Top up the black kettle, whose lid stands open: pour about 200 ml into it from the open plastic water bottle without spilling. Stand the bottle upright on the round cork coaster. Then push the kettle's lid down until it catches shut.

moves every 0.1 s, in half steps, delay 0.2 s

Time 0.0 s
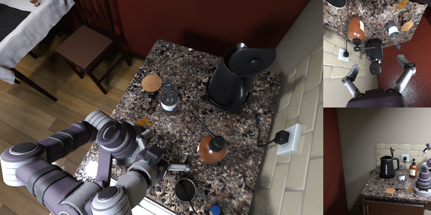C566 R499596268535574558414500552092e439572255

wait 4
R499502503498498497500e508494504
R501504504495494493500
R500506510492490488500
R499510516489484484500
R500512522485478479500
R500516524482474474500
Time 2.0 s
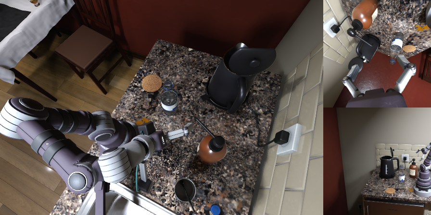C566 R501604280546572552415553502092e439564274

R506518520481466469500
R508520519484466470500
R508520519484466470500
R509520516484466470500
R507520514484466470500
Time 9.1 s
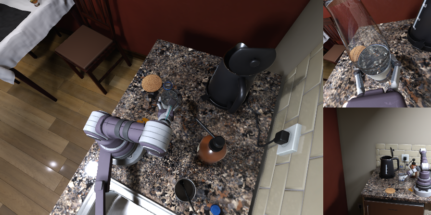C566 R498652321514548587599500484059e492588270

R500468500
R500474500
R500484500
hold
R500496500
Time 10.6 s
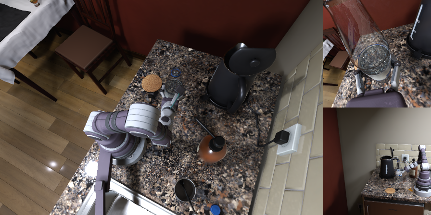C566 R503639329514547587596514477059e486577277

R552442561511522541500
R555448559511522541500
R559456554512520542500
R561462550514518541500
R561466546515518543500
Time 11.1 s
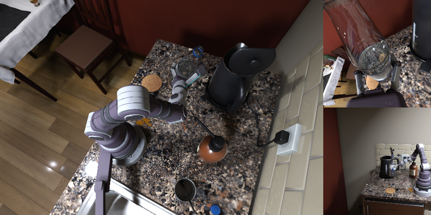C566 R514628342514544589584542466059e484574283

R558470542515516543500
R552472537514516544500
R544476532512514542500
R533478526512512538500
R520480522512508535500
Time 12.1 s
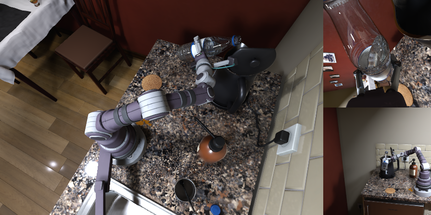C566 R527618355507534594545583467059e492583285

hold
hold
R500498500501500502500
hold
hold
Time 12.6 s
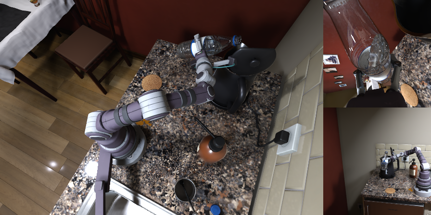C566 R527618355507534594543584467059e492583285

hold
R500500500502500506500
R498498501505500511500
R497496502508500519500
R494494502513500525500
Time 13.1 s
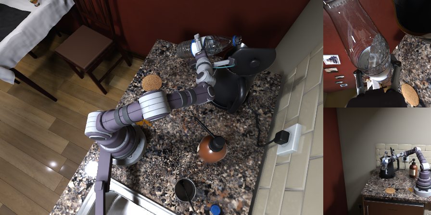C566 R527618355506533594541586468059e493584285

R496492501514500531500
R496488501516500533500
R497484502517500535500
R497480502516500533500
R498480501513500530500
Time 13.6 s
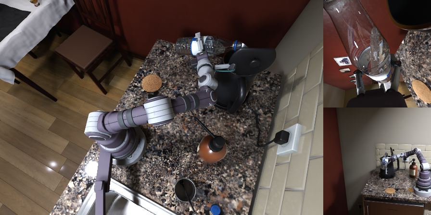C566 R526616356500524597522595477059e495588283

R500478500513500525500
R498480501510500522500
R500482500511500519500
R500484500509500516500
R500488500506500513500
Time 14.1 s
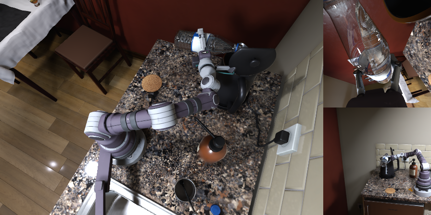C566 R525612356496515599504599485060e496591282

R500490500504500509500
hold
R500496500502500503500
R500496500
R500496500501500502500
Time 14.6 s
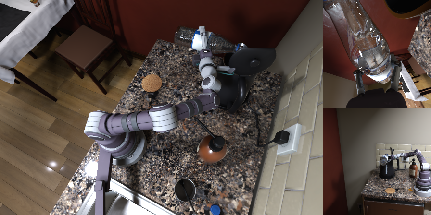C566 R526610356495511599497599488060e496592281

R500496500501500502500
R500498500502500503500
R500498500
R500498500
R500496500499500503500
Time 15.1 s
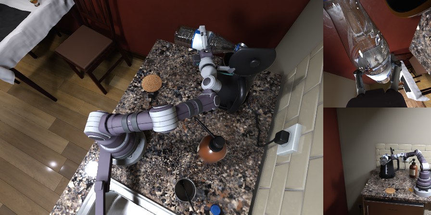C566 R526610356495510599496599490059e497592281

hold
R500496500499500503500
R500496500501500502500
R502496499502500503500
R502496499
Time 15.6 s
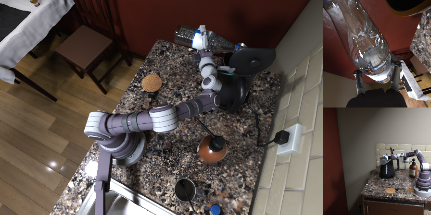C566 R526609356495510599494599490059e496592281

hold
R500496500501500502500
hold
R500496500501500502500
R500496500501500502500
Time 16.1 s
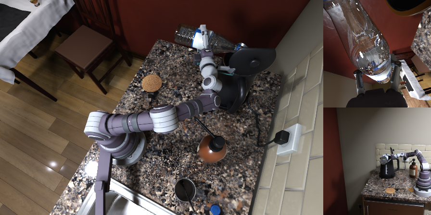C566 R526609356495509599493599491059e497593281

R500496500502500503500
R500496500
hold
R502496499499500503500
R502496499
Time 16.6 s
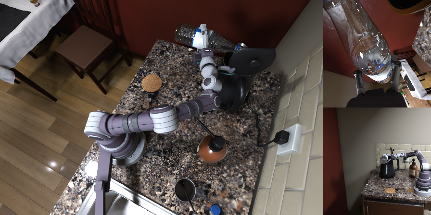C566 R526608356495508600491599492059e497593281

R502496499501500502500
R500496500501500502500
R500496500502500503500
hold
R500496500
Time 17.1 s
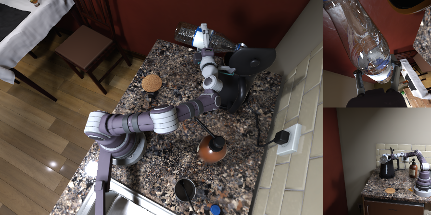C566 R526607356494507600489599492059e497593281

R500496500501500502500
hold
R502496499501500502500
R502496499502500503500
hold
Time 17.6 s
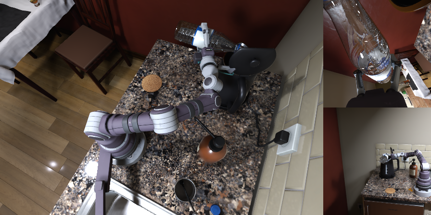C566 R526607356494506600488599493059e497593281

R500496500
R500496500499500503500
hold
R500502500499500498500
R498508501498500494500
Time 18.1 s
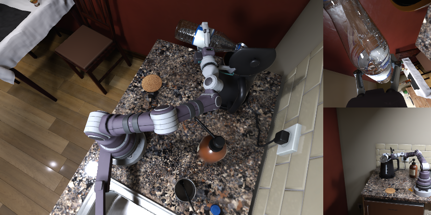C566 R526606356494505600486599494059e497593281

R497516502494500487500
R497524502492500481500
R498528501487500475500
R497530499487500470500
R499530498486500469500
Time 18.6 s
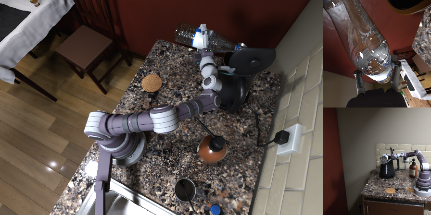C566 R526610356495510599495599490059e497592281

R500528500486500469500
R502524499485500471500
R504520499486500473500
R503516498488500479500
R503510498493500486500
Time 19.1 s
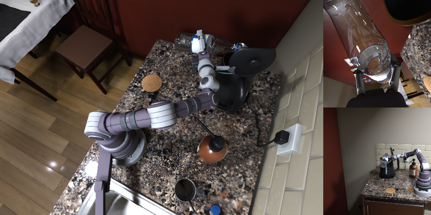C566 R526615356498521598516597480059e495589283

R502506499496500491500
hold
hold
hold
hold
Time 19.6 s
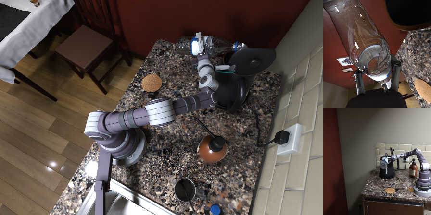C566 R526617356500524597523594476059e495588283

hold
hold
hold
hold
hold
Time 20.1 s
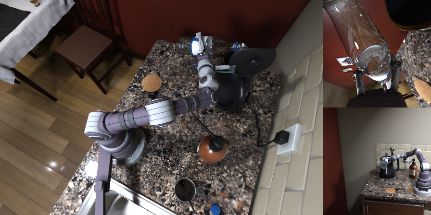C566 R526617356500524597523594476059e495588283

hold
hold
hold
hold
hold
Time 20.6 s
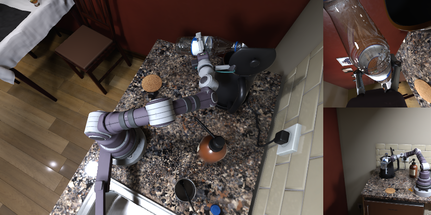C566 R526617356500524597523594476059e495588283

hold
hold
hold
R500498500501500502500
R500498500502500503500
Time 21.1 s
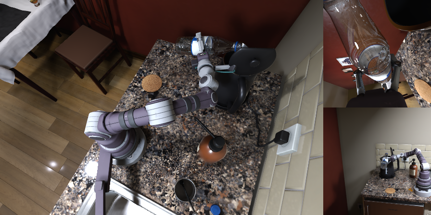C566 R526617356500524597523594476059e495588283

R500494500503500508500
R498490501506500513500
R497484502509500520500
R496480501513500525500
R497476499513500530500
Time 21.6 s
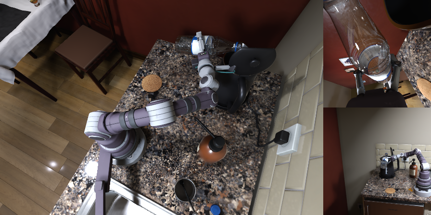C566 R526615356499521598517596479059e495589283

R497474499514500531500
R500470500514500531500
R502470499515500529500
R503470501513500525500
R504474499511500519500
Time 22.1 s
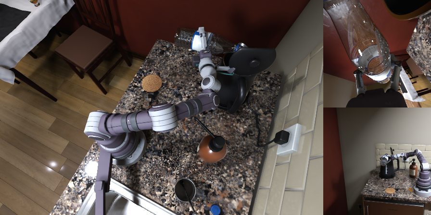C566 R526610356495511599496599489059e496592281

R502480499507500514500
R502488499504500509500
hold
R500502500499500498500
R498510501497500492500
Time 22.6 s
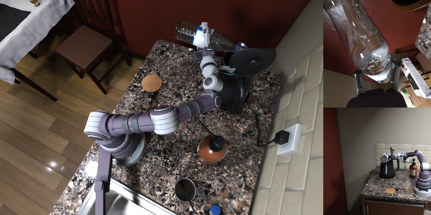C566 R526606356494505600486599494059e497593281

R498520501493500486500
R497526502490500478500
R498532501487500470500
R498532501483500465500
R502532499482500464500
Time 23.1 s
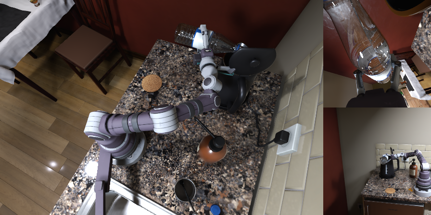C566 R526610356495511599497599489059e496592281

R503530498482500464500
R505528497483500465500
R505522497486500469500
R503516498487500475500
R505510497490500482500
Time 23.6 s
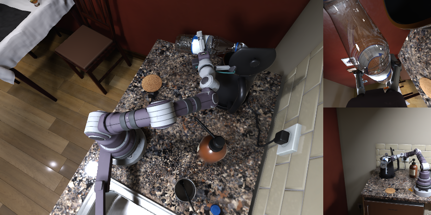C566 R526616356499523597521595477059e495589283

hold
R502504499498500497500
hold
hold
hold
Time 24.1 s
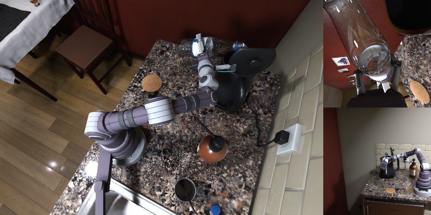C566 R527618355502527596529592473059e495588284

hold
R500500500499500496500
R502502499497500492500
R506506498493500486500
R509510496491500480500
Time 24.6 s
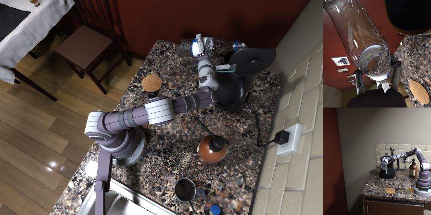C566 R527618355502528596530591473059e494587284

R513512494487500470500
R512512492485498464500
R503514493484494460500
R489518495485490457500
R476522497488486458500
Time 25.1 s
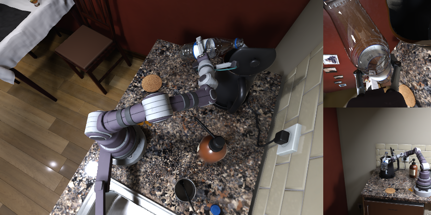C566 R529620354508535593548580466059e493585285

R463524499490482458500
R452524501492478460500
R443524503492474460500
R435524504493472461500
R429526506494470463500
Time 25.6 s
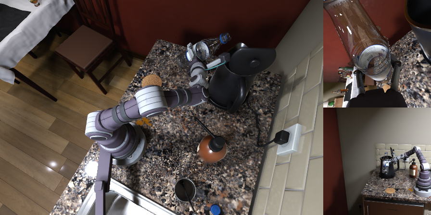C566 R521625354507540591574559468059e490581287

R424526506495468465500
R420526504496468466500
R417528504496466466500
R415528503498466465500
R413528504499466467500
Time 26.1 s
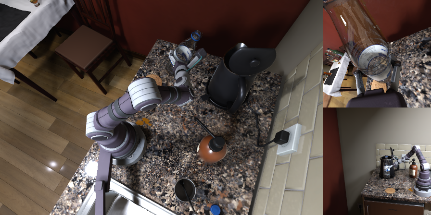C566 R506631355498543590592537484059e487578290

R410528504499466467500
R409530502500466468500
R411534501500466468500
R420540500499468471500
R430544500500472476500
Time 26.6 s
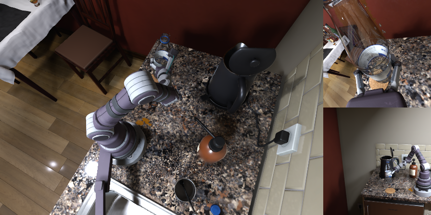C566 R488637356488545589599513507059e486577293

R446548499500478483500
R461550500501484487500e521538527
R477544499
R490536500
hold
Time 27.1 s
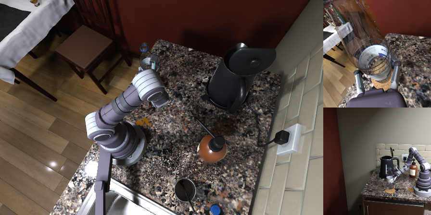C566 R477647356481547586598500522059e490584298

hold
hold
hold
hold
hold
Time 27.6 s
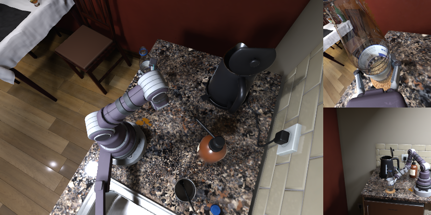C566 R477649356480547586598500522059e491586299

hold
hold
hold
R501502497
R499506496
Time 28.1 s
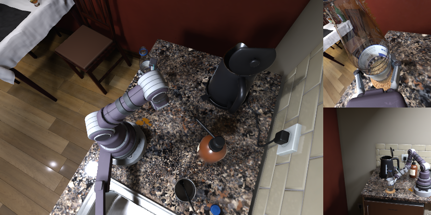C566 R477649356480547586598500522059e491586299

R499510496
R501512497
R502512499
R500512500
R500500500
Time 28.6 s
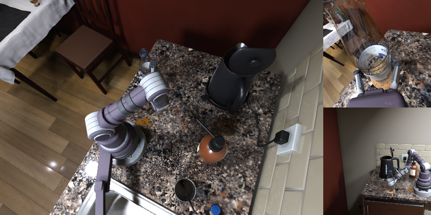C566 R477651355480547586598500522059e492588299

hold
hold
hold
hold
hold
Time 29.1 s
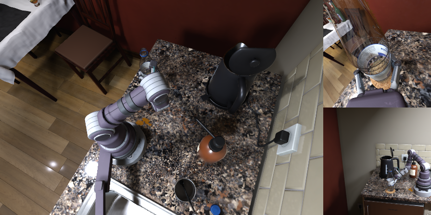C566 R477651355480547586598500522059e492588299

R500500500500500500533
hold
hold
hold
hold
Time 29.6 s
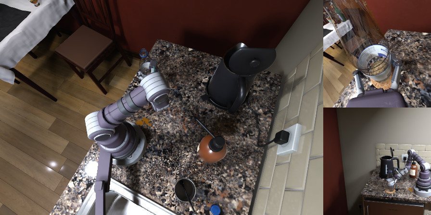C566 R477651355480547586598500522069e492588299

hold
hold
hold
hold
hold
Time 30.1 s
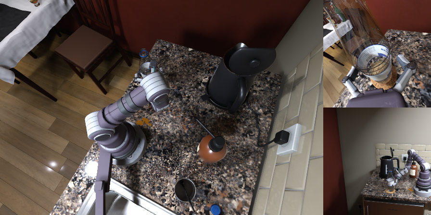C566 R477651355480547586598500522092e492588299

hold
R502496492
R503490483
R508480463
R513470445
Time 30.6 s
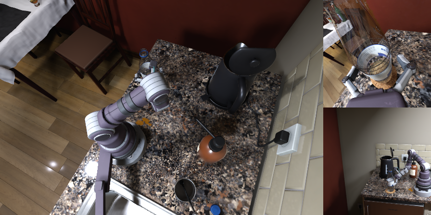C566 R477650354480547586598500522092e492587298

R528454432498502497500
R548440425493504493500
R566426430488510489500
R580418440483516485500
R588414451477520482500
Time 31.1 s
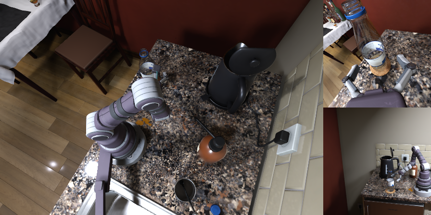C566 R485639340485551585598497519092e486576288

R592412458475522478500
R594412460474524477500
R594414460474526477493
R597418457477526477500
R599422453477528477477
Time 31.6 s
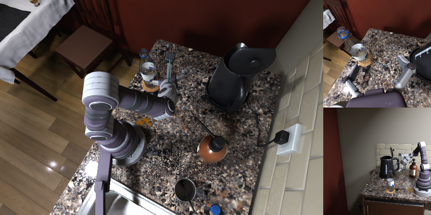C566 R502623332504565576599486507092e468564284

R603428448478528476500
R607434443478528476469
R609442439480526478500
R612446440480526478467
R614450443481526476500
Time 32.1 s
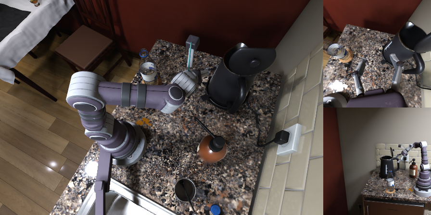C566 R523609321528573562595470492056e467564283

R616452446481528476460
R619456454481528476500
R619460464481528476471
R599472495484524480500
R567486529488518486500
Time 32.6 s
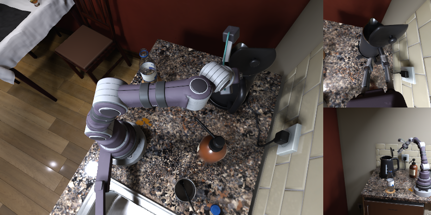C566 R546599311549575544587454481011e478569283

R537492557492510491500
R521492568495506493500
R514494573498504494500
R511498580501504494500
R512510584501502494500
